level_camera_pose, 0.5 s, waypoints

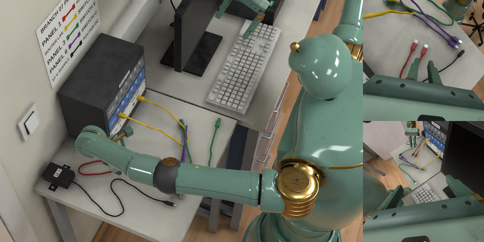R 172 1219 1260, -55 67 -49, -67 0 74, 110. L -127 1469 899, 56 81 14, 27 -1 -96, 22. Base. Camera 1526, 1 81 59, 100 -1 0
R543805565445567451433500574110 L468867475556581514527499404022 B500500500

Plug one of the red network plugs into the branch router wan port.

L479879478556582512524498403022
